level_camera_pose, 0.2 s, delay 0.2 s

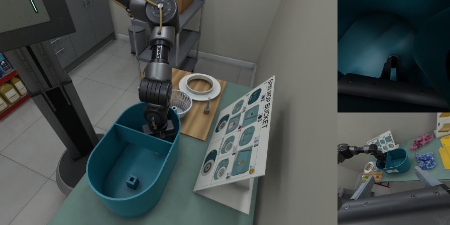R -466 245 262, 83 55 4, -15 30 -94, 110. L -37 662 430, 0 100 1, 97 0 26, 14. Base. Camera 705, 0 74 68, 100 0 0
R384561315583555504485530406110 L491665358500600501597500526014 B500500500

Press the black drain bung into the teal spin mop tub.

L491666357500600500597500526030
